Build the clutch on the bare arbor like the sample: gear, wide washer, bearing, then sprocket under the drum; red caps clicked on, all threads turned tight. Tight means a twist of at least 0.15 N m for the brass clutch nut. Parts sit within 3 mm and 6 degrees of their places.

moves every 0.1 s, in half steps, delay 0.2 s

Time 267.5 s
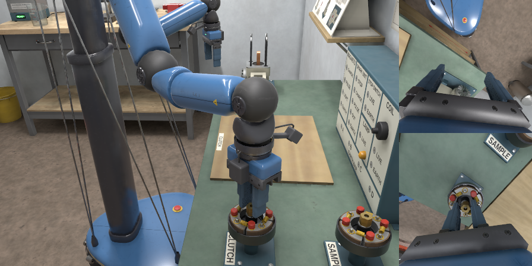C530 R522622382500600500568500426027e474571446 L509616600500600500469500595094e433578583

R500498500500396500500
R500498500500396500500
R500500500500394500500
R500500500500394500500
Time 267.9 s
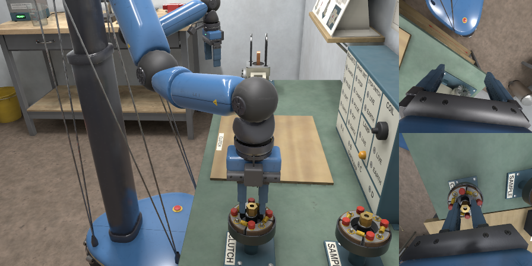C530 R522622382500600500600500498027e474571446 L509616600500600500469500595094e433578583

R500500500500396500500
R500500500500396500500
R498498500500394500500
R498498502500394500500
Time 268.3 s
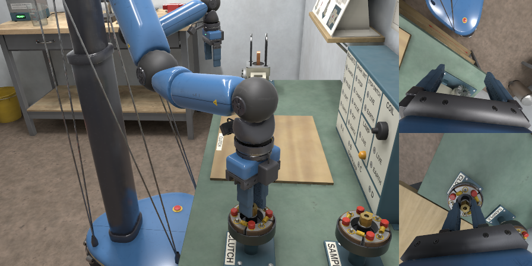C530 R522622382500600500571500570027e474571445 L509616600500600500469500595094e433578583

R500500502500396500500
R500500500500396500500
R500500500500394500500
R500500500500394500500
